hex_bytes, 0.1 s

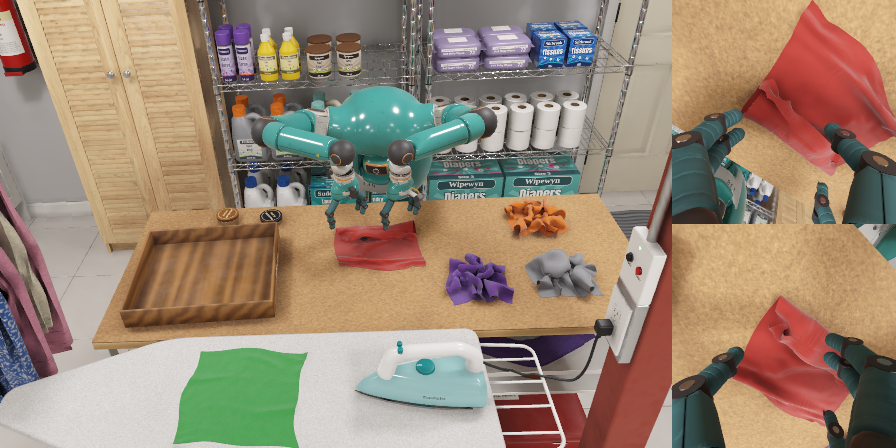R -24 1006 1445, 0 99 14, 79 -9 61, 90, tips 0 -54 146, 12 53 146, -12 53 147. L 134 1006 1429, 1 99 13, -79 8 -61, 90, tips 0 54 146, 12 -53 146, -12 -53 147. Base. Camera 1102, -3 58 81, 100 5 0

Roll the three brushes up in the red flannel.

80B8148068187EB73D4928008008008008008008008008007F67E38007CB80F747486800800800800800800800800800800800800
